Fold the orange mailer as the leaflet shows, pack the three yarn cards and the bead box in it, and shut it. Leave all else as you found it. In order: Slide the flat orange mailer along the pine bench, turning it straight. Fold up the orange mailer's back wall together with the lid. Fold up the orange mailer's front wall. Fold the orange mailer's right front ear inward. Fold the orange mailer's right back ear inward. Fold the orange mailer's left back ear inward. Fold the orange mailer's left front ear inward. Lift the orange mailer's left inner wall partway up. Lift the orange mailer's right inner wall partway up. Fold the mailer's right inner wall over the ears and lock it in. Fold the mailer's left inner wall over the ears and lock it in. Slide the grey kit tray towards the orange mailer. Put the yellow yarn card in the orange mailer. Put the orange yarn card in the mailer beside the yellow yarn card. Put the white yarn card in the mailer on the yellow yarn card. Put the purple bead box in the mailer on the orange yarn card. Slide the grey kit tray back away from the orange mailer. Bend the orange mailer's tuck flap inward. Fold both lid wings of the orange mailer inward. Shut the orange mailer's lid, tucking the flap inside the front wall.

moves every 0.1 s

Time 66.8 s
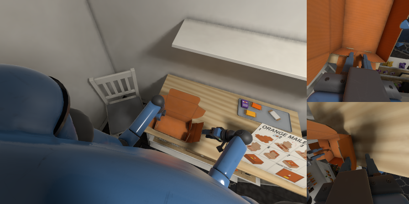C559 R580701309452583529577556469046e555652233 L508707339508600498462501407028e456651276

R499501501 L499515497
L498515497
L498515496
hold
hold
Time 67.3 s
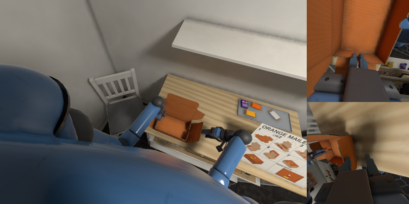C559 R579700309452583529577556469046e555652233 L508709339508600499462502408010e456651276

hold
hold
R500501501
R499500501
hold
hold
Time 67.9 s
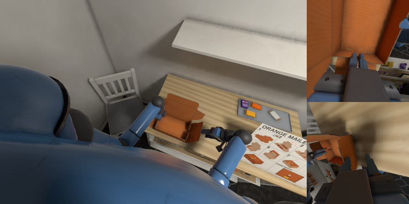C559 R579700309452583529577556469046e555652233 L508709339508600498462502408010e456651275

hold
R487497506
R474492511
R472493512
R476497511
